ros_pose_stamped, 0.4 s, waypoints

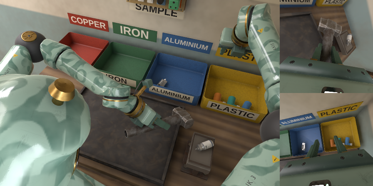R 736 -218 255, 51 7 -86, 15 -99 1, 49. L 458 -92 104, 32 -63 -71, -52 -74 42, 29. Base. Camera 86 -189 711, 58 29 -76, 45 -89 0
right_pose: {position: {x: 0.7360, y: -0.2178, z: 0.2550}, orientation: {x: -0.961, y: -0.076, z: -0.265, w: 0.017}}
right_gripper: {position: 0.0493}
left_pose: {position: {x: 0.4582, y: -0.0925, z: 0.1043}, orientation: {x: 0.901, y: -0.210, z: 0.243, w: 0.291}}
left_gripper: {position: 0.0292}
base: {forward: 0.0000, left: 0.0000, turn_left: 0.000}

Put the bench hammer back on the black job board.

right_pose: {position: {x: 0.7354, y: -0.2179, z: 0.2552}, orientation: {x: -0.961, y: -0.076, z: -0.266, w: 0.017}}
left_pose: {position: {x: 0.4665, y: -0.0897, z: 0.0936}, orientation: {x: 0.925, y: -0.120, z: 0.305, w: 0.194}}
left_gripper: {position: 0.0000}
base: {forward: 0.0000, left: -0.0001, turn_left: 0.000}
